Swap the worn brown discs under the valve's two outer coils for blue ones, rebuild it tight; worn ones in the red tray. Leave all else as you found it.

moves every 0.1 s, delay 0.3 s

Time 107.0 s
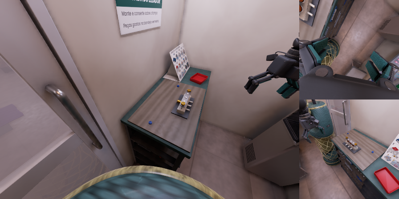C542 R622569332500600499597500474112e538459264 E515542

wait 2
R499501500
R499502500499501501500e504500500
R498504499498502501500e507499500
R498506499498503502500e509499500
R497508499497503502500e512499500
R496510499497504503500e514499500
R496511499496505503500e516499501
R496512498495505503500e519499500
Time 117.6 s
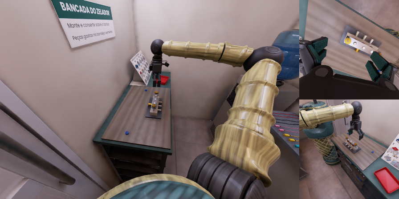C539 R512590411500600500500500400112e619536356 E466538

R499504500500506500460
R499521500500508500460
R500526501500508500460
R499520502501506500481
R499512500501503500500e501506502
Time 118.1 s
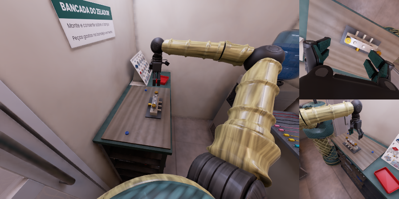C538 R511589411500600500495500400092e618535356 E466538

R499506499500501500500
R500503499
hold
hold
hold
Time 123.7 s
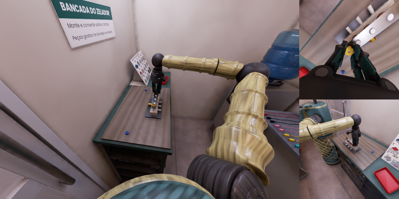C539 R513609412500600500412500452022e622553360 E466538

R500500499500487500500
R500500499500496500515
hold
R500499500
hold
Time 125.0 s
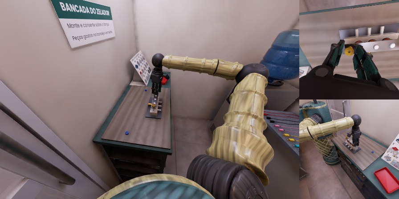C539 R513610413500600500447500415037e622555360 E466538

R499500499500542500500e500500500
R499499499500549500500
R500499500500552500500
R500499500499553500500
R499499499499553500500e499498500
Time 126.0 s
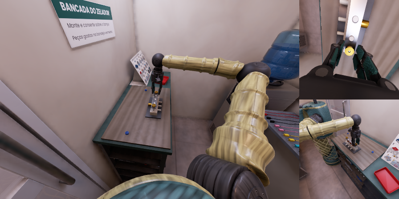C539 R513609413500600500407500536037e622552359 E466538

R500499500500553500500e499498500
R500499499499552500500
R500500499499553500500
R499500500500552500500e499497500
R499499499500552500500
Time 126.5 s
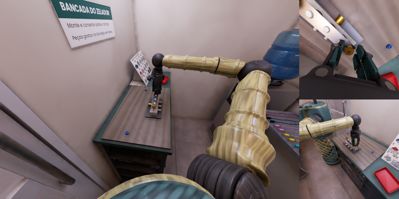C539 R513609413500600501478499598037e622551359 E466538

R500499499499553500500
R500499500499553500500e500497499
R499500500500553500500
R499500499500552500500
R499499499499553500500e500496499
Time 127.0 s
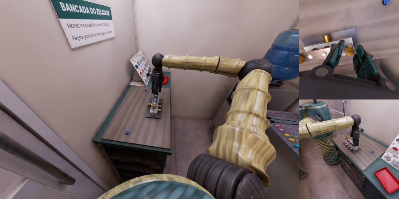C539 R513610412500600500568500573037e621549358 E466538

R499499499499553500500
R500500500500553500500
R500499500500552500500e500497499
R499499499500552500500
R499500499500553500500
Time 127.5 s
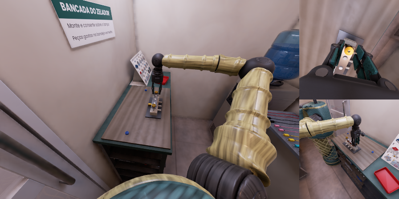C538 R513609413500600500599500483037e621547358 E466538

R499499500500553500500e500497499
R500499499499550501500
R500500500499541501500
R500499500500530500500
R499499499500516499500
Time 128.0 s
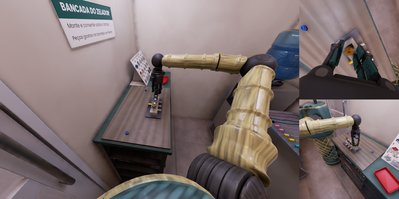C538 R513609413500600501541500409037e620544358 E466538

hold
hold
R500500500500500500475
hold
hold
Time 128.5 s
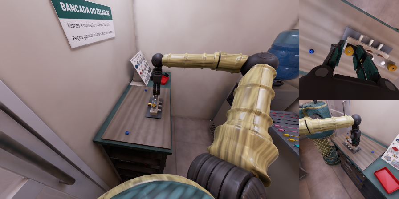C538 R513609413500600500496500400037e620542357 E466538

hold
hold
hold
R500499499500488500500
R500499499500475500500
R500499499501462500500e502507501
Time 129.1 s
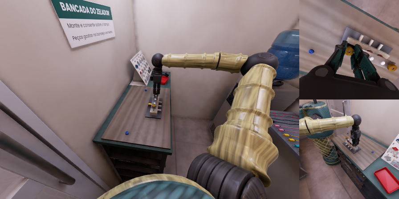C539 R513609413500600500496500400022e620542357 E466538

R500499499501453500500
R500499499500449500500
R500499499500447500500e501508502
R500499499501447500500
R500499499501448500500
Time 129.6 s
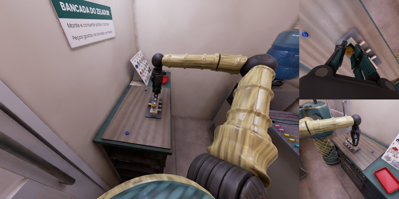C539 R513609412500600500546500411022e620544357 E466538

R500499499501447500500
R500499499501446500500e501506501
R500499499501447500500
R500499500500447500500
R500499500500447500500e500506502
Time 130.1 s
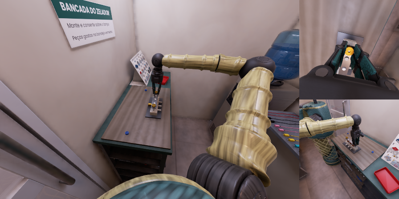C539 R513609413500600500599500488022e621546358 E466538

R500499499501447500500
R500499499501447500500
R500499499501447500500
R500499499501448500500e500504501
R500499499501447500500
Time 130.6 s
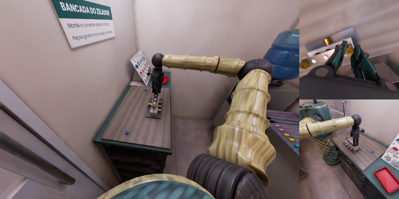C539 R513609412500600500565500576022e621549359 E466538

R500499499501448500500
R500499499501448500500e500504501
R500499499501447500500
R500499499501447500500
R500499499502447500500e500505501
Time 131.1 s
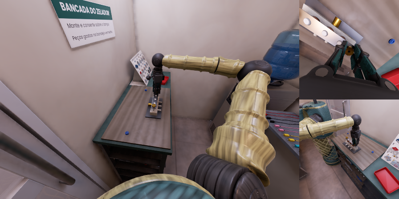C539 R513609412500600500473500596022e621551359 E466538

R500499499502447500500
R500499499501448500500
R500499500500448500500
R500499500501447500500e501503500
R500499500501447500500
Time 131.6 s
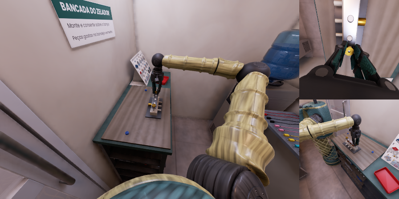C539 R513609412500600500405500531022e622553359 E466538

R500499500501448500500
R500499500500456500500e502504500
R500499500500465500500
R500499500500478500500
R500499500500492500515
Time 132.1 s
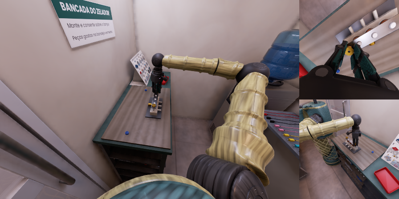C539 R513609413500600500421500439022e622553360 E466538

hold
hold
hold
hold
hold
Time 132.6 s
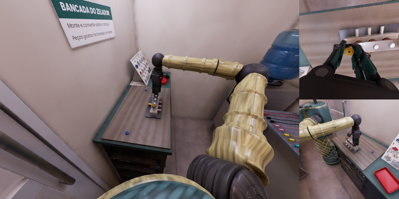C539 R513609413500600500447500415037e622554360 E466538

hold
R500500499500511500500
R499500499500524500500
R499499499500537500500
R500499499500548500500e501499499
R500499499500552500500
R500500500500552500500
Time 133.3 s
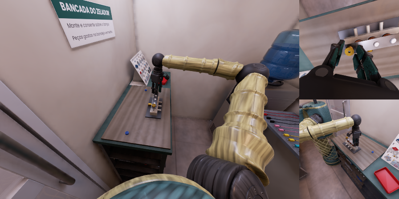C539 R513609413500600500433500426037e622554360 E466538

R499499500499552500500e499497500
R499499499499552500500
R499499499500553500500e499498500
R499500499500552500500
R500500500499552500500
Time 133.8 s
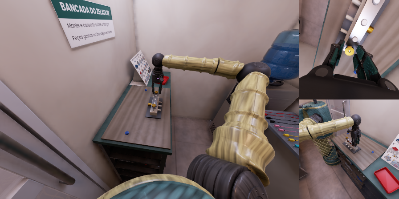C539 R513609413500600500400500509037e622553359 E466538

R500499500499553500500e499498500
R499499499500553500500
R499500499500552500500
R499499500500552500500e499497500
R500500499499553500500
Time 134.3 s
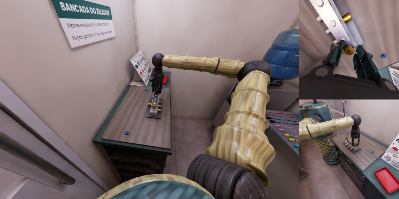C539 R513609413500600500452500588037e622551359 E466538

R500500499499553500500
R500499499500553500500e500497499
R499499500500553500500
R499500499499552500500
R500499500499552500500e499498500
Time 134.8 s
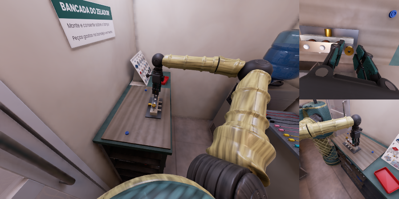C539 R513609413500600500546500589037e621549359 E466538

R500499500500553500500
R500500499500553500500
R499499499500553500500
R499499499500553500500e499495499
R499499500499552500500
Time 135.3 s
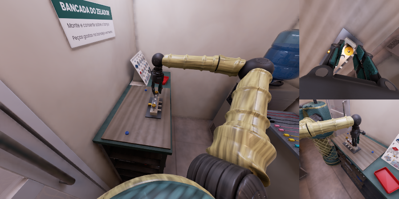C539 R513609413500600500599500511037e621548358 E466538

R500500500499552501500e500498499
R500499499500552500500
R500500499500552500500e500497499
R499499499500546500500
R499500499500536500500
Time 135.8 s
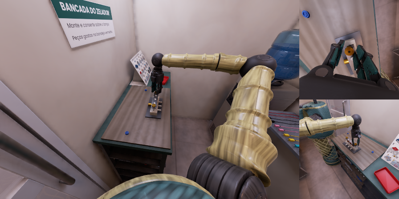C539 R513609413500600500564500423037e620545358 E466538

R499499500500521500500
hold
hold
R500500499500500500475
hold
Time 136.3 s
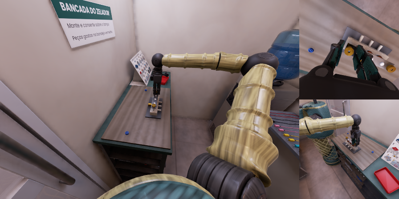C539 R513609413500600500497500400037e620542357 E466538

hold
hold
hold
hold
R499499500500488500500
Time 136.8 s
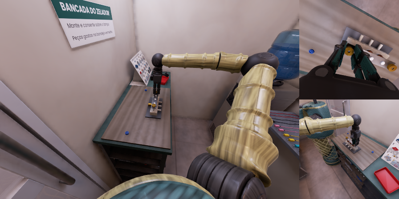C539 R513609413500600500496500400024e620542357 E466538

R499499500500475500500e501505501
R500499500500462500500
R500499499501453500500
R500499499501448500500e502506501
R500499500501447500500
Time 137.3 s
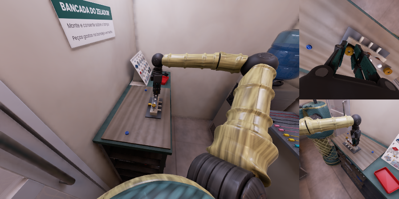C538 R513609413500600500514500401024e620543357 E466538

R500499500500448500500e501507502
R500499500501448500500
R500499500501447500500
R500499500501447500500e500504501
R500499500501447500500
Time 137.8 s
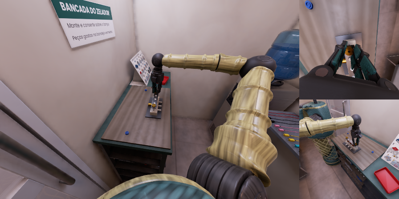C539 R513609413500600500587500451022e621546358 E466538

R500499500501447500500e501505501
R500499500501447500500
R500499500501447499500e500506502
R500499500501447499500
R500499500501447500500
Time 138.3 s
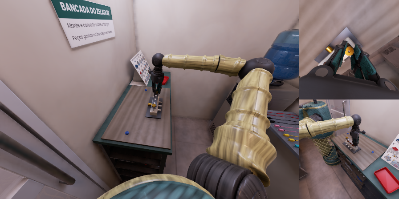C539 R513609413500600500589500546022e621548358 E466538

R500499500501448500500
R500499500501448500500
R500499500501448500500e501506501
R500499500501446500500
R500499500501447500500
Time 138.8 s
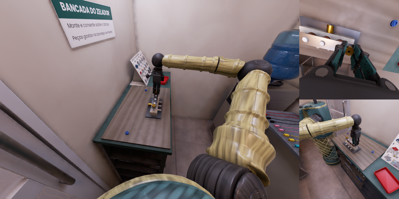C539 R513609413500600500511500599022e621550359 E466538

R500499500501447500500
R500499500501447500500
R500499500501447500500e501506501
R500499500501447501500
R500499500501447501500
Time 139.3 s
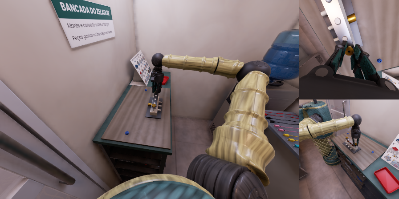C539 R513609413500600499424501565022e621552359 E466538

R500499500501447500500
R500499500501448500500
R500499500501448500500e502505500
R500499500501454500500
R500499500501464500500
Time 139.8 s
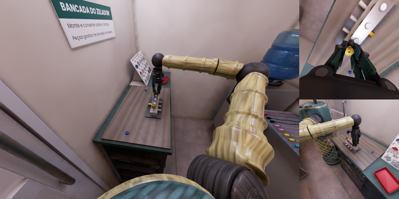C538 R513609413500600500404500473022e622553360 E466538

R500499500501479500500
R500499500501492500515
hold
hold
hold
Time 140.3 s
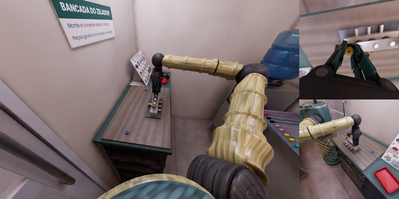C538 R513609413500600500446500416022e622555360 E466538

hold
hold
hold
R500500499499511500500
R500500499499524500500
R499499499500538500500
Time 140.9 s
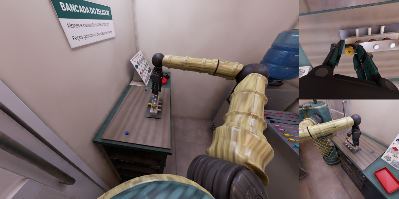C539 R513609413500600501447500415037e622555360 E466538

R499499499500548500500e500500500
R499499499500552500500
R500500500499552500500
R500499500499553500500
R499499499500553500500e499498500
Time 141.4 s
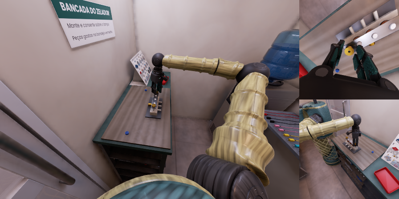C538 R513609413500600500412500453037e622554360 E466538

R499499499500552500500
R500500500500552500500
R500500500499553500500
R499499499499553500500e498499501
R499499499500552500500
